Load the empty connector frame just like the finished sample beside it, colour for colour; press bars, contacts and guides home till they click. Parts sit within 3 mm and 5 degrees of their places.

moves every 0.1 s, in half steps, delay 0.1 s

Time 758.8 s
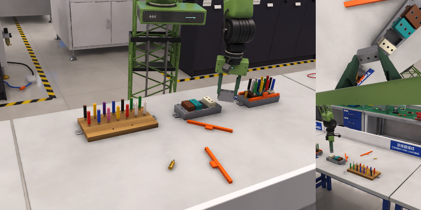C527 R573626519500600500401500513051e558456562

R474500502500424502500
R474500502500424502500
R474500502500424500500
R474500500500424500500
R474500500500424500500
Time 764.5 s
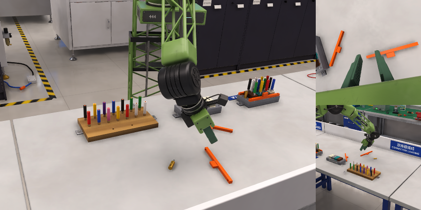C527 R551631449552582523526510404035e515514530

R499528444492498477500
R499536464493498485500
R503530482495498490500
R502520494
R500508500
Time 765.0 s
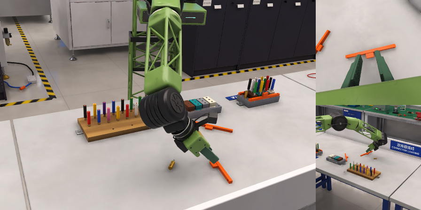C527 R551638436566572521530500405035e510542526

R500504502500502500500
R500502500
hold
hold
R502506502
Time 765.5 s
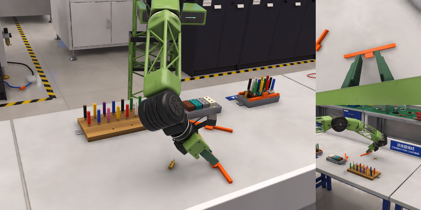C527 R551639436566572521530500405035e509542526

R506510504
R512520503
R516526505
R514522505
R510510503
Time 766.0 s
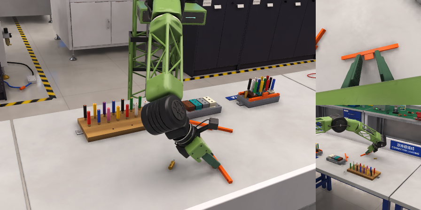C527 R554644437566572521530500405035e511545526

R504504500
hold
hold
R500500500500500500465
hold
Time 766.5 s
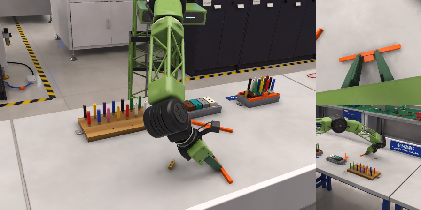C527 R555644437566572521530500405035e512545526

hold
hold
hold
hold
hold
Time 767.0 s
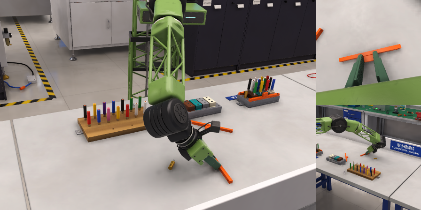C527 R555644437566572521530500405025e512545526

hold
R500486502
R500466506504502504500
R500438520513506511500
R499426538526512518500
R497442560536520529500
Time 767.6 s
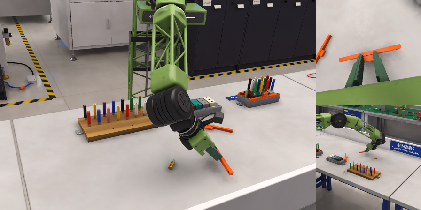C527 R555635440564574523526508404025e512536527

R496474579545526540500
R497492589550528548500
R495498593548530552500
R496500597545530557500
R496500597541530561500
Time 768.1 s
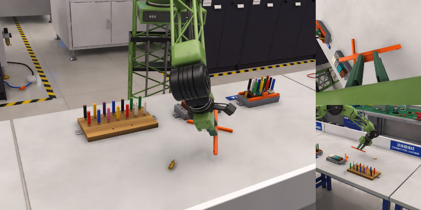C527 R554629465537582544483552417025e523510531

R496500597535530565500
R494502599531530566500
R496502601526528568500
R496502599520526573500
R496500599514522575500
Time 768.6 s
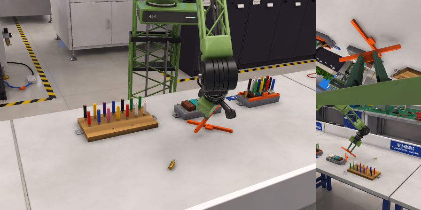C527 R553629489504581558435546440025e535501535

R496500597510520571500
R497500585505514562500
R497500566500510550500
R499504540499506532500
R497510518499502516500
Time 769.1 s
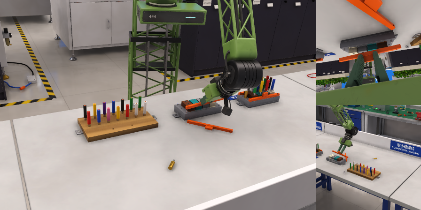C527 R552629511470571564412504454025e551494541

R498512506
R500508502
R500504500
R500502500
hold
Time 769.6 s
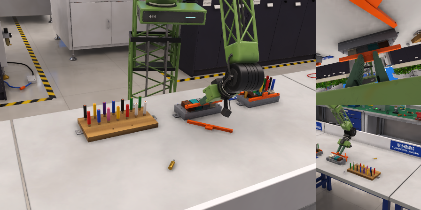C527 R551631512467570564411500454025e553496541

hold
R500502500502500502500
R500504502504500504500
R500506502
R500506500
R498508500
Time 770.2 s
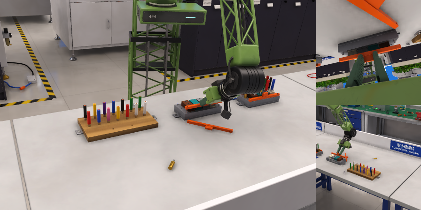C527 R551632512466568565411500454025e554498540

R498508502
R500508502
R500508500
R500510500
R500508500
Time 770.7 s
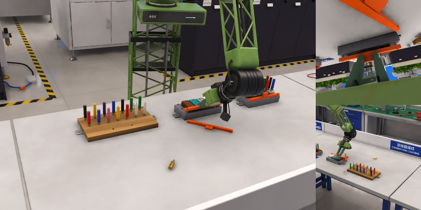C527 R551634513466568565411500454025e554499540

R500506500
hold
hold
hold
R500504500
R500510500
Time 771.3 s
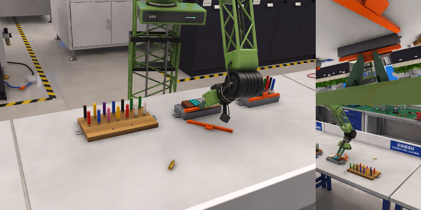C527 R551636513466568565411500454025e554501539

R500514500
R500514500
R500516500
hold
hold
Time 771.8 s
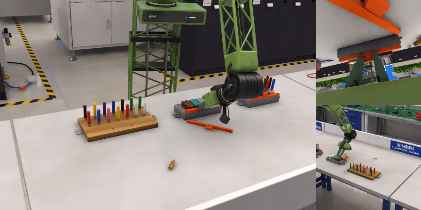C527 R551636513466567566411500454025e554502539

R502508500
R502502500498500498510
hold
R500500500
hold
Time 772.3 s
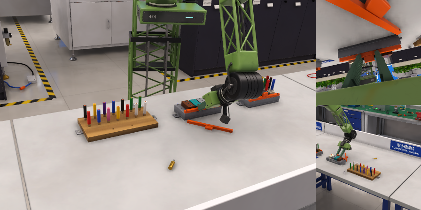C527 R552636513466568565411500454034e554502539

R498498502
R498488500
R500478498498504500500
R503476486498514500500
R504482470496528500500
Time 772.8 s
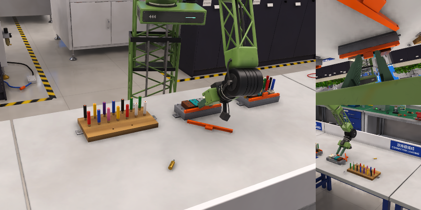C527 R552633512468569565410500456035e553499540

R506492449496550500500
R509498433498566500500
R510504421502572498500
R512508421504570498500
R509524439506556498500
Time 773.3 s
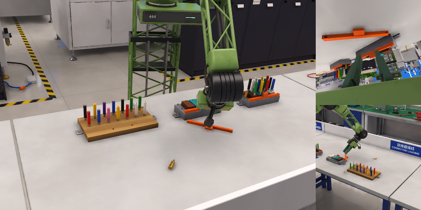C527 R554632493509569572401499514035e535510533

R507538459506538496500
R504536480504520496500
R502524494
R502510498498502500500
R500504500
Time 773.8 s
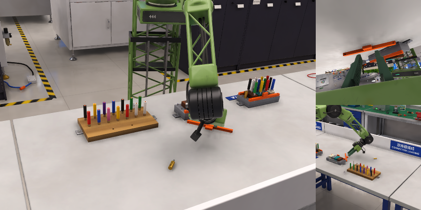C527 R555639488524567571405500532035e530521530

hold
hold
R500506502
R503510508
R505518514
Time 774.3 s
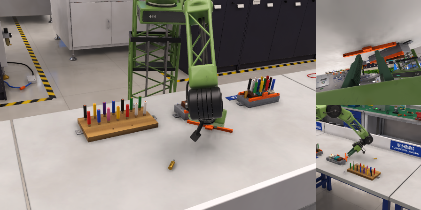C527 R555640488524567570405500532035e530521530

R505522518
R503520516
R503514510
hold
hold
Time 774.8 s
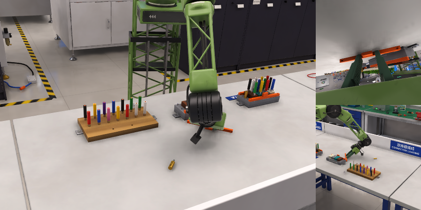C527 R556644492524567570405500532035e531521530

R500502500500500500465
hold
hold
hold
hold
hold
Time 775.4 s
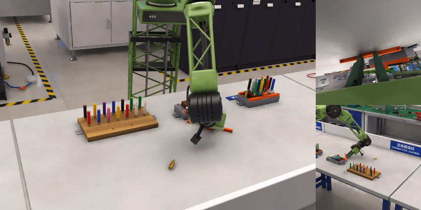C527 R556644492524567570405500532025e531522530

hold
hold
R500484500
R500466502496498502500
R499442508488496505500
R497424514479494508500
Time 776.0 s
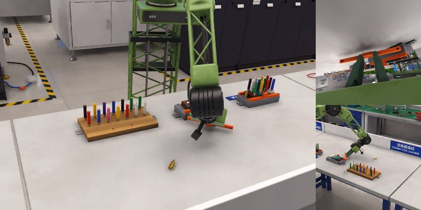C527 R556637492522570568405500531025e532512532

R494436523469490511500
R490462529457484514500
R488484529451478514500
R488490531451476512500
R488498531451474510500
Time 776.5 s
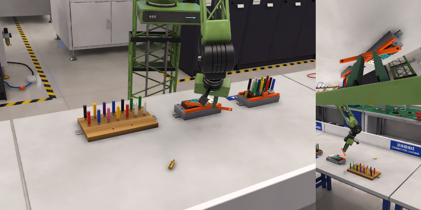C527 R554628500505593537401499515025e538477545

R488500531452472506500
R488498531454470504500
R490500531456470500500
R490500531455472494500
R488498531457472491500
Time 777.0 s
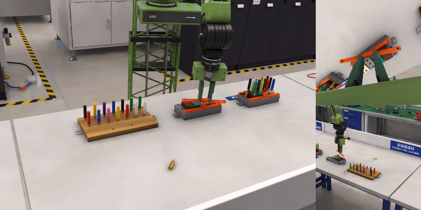C527 R551628508499600499400499490025e541461555

R488498531459474493500
R488500531459474493500
R488502531459476491500
R488500531461478489500
R490500531463480487500
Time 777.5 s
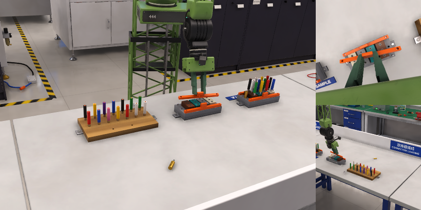C527 R547628518513590459406498465025e536455557

R490502531464482483500
R490506529468484482500
R493512519477490486500
R497516510485496491500
R500516504492498495500
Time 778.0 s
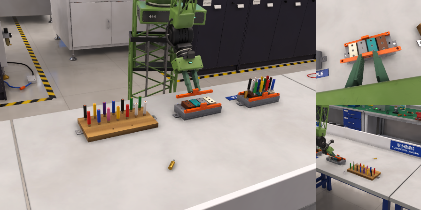C527 R545629524529576442411500455025e528465550

R500512502
R498506500500500500500
hold
hold
R500502500
R502504498
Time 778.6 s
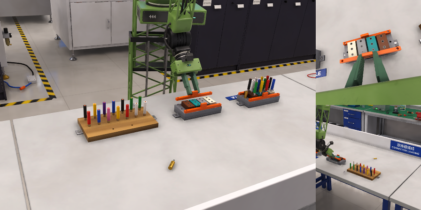C527 R545631525531574440411500454025e527470547

R502506498
R500508500
R500508498
R500508498
R500506498
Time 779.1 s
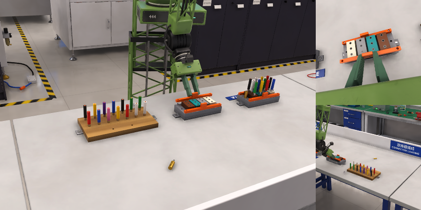C527 R545633524531574440411500454025e528472546

R500506498
R500508500
R500510500
hold
R500502500
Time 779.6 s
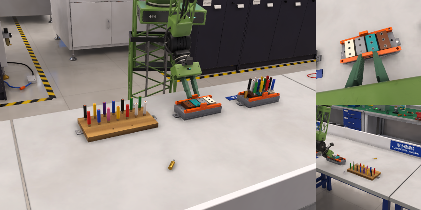C527 R545636524531574440411500454025e528474545

hold
hold
R500506500
R500510500
R500514500
R500514500502500502500
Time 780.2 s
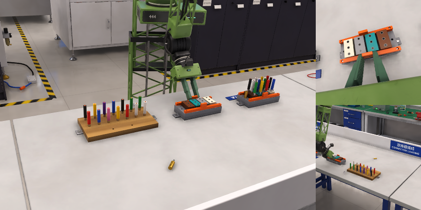C527 R545636524531574440411500454025e528475544

R500514500
hold
hold
R500508500
R500502500502500502510
hold
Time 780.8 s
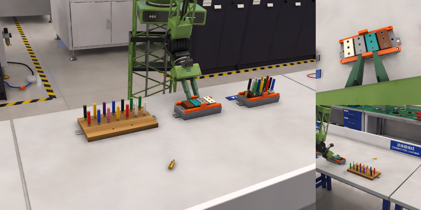C527 R545637524531574440411500454025e528476544

hold
hold
R502498498
R502482498
R502464500
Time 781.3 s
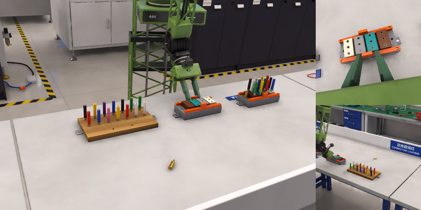C527 R545636524530575441411500454035e528475545

R500454502
R500458500
R500476500
R500490500
hold
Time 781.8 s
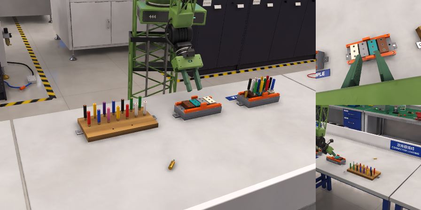C527 R545627524530575441411499454035e528465550

hold
B500501499
B498507491
B494519476
B489532460
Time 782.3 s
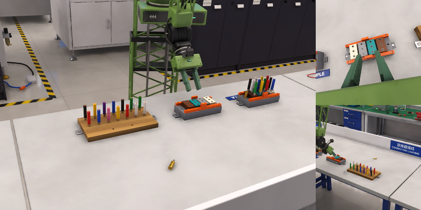C527 R542627525528575440410500457035e526464551

B485542446
B481549438
B477551434
B476548436
B476542442
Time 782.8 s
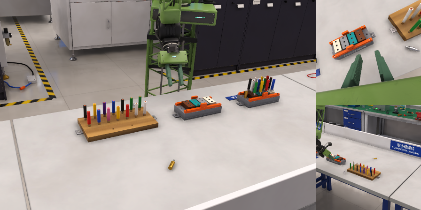C527 R525626534515575435403500476035e515464561

B479533453
B485522467
B492510484
hold
hold
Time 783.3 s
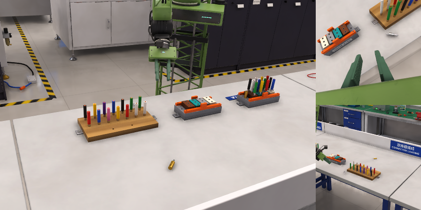C527 R514626544507575434401500489035e507464574

hold
hold
hold
hold
R500492500
R498486498
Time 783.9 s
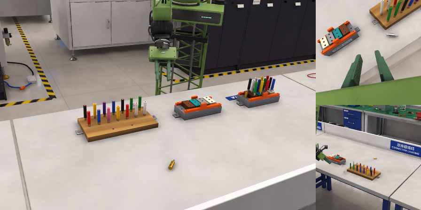C527 R514626543507575434401499489035e507464574

R491484491502498504500
R482488477507496509487
R462494455515494517500
R442498432522492524500
R431498417526490524500
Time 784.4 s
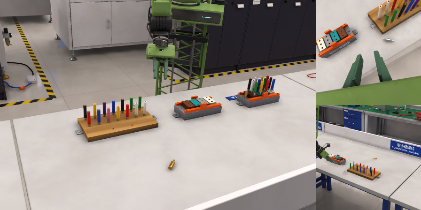C527 R509624538503579438401493486025e507458577

R427498412530490522500
R425500412532490518500
R425500414533492513500
R425500412533492509500
R424500410533490505500
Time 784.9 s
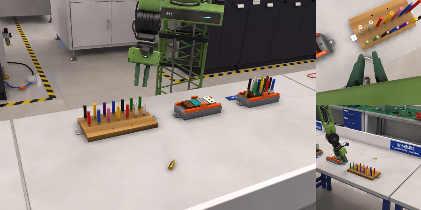C527 R489623514492592462406481473022e505457578

R425498412532490501500
R425500416530492500500
R429500419526492498500
R434502423521490492500
R442502432517490491500
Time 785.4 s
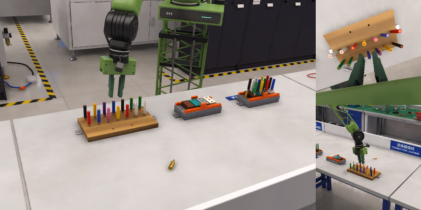C527 R470623490493599490409490460022e497475571

R458512453511494493500
R478518472506496496500
R491516487
R498514496
R500508500500500500500
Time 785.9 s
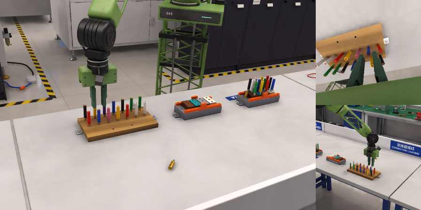C527 R460626478500600500411500454022e490492565

hold
R500500500
hold
hold
hold
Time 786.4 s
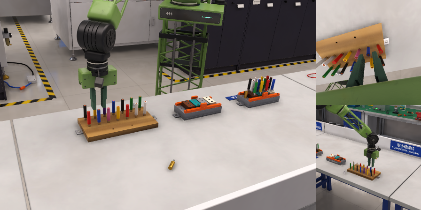C527 R460627478500600500411500454022e490493565

R500504500
R500508500
R500518500
R500526500
R500530500
R500526500
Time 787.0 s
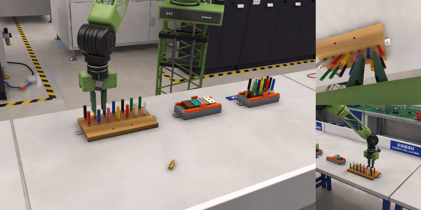C527 R460631478500600500411500454022e490496564

R500516500
R500510500500500500478
hold
R500504500
hold
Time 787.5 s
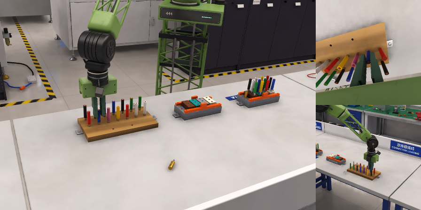C527 R460635478500600500411500454010e489499563

hold
R500486500
R500466500
R502430500
R506406502
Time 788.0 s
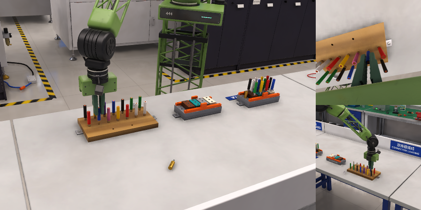C527 R460632478500600500411500454009e490496564

R523412510
R544438519
R573468528
R597490538
R614500545
